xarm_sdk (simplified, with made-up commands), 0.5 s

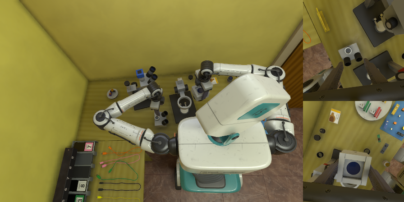R 430 14 229, 4 4 -100, -94 -33 -5, 83. L 342 280 189, 0 0 -100, 98 -21 0, 68. Base. Camera -135 156 1240, 45 15 -88, 2 -99 -16
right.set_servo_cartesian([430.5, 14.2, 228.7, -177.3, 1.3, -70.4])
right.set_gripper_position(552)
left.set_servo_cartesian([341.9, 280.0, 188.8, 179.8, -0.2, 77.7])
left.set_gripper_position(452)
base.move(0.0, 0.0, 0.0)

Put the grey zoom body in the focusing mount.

right.set_servo_cartesian([399.4, 105.6, 272.8, -179.2, 0.4, -79.0])
right.set_gripper_position(485)
left.set_servo_cartesian([341.1, 280.2, 188.3, 179.8, -0.2, 42.9])
base.move(0.1, -0.1, 0.0)
